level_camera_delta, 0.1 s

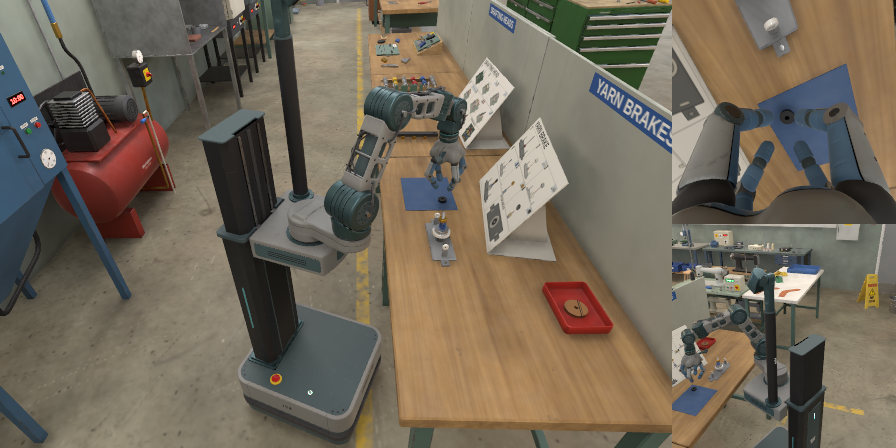R 338 730 1170, 5 100 2, -29 0 96, 46, tips 0 -32 157, 32 0 158, 0 33 158, -33 0 157. Base. Camera 827, -3 61 79, 100 4 0

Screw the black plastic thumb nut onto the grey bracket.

R503533514498491506500i500500500m500500500r500500500 B500500500
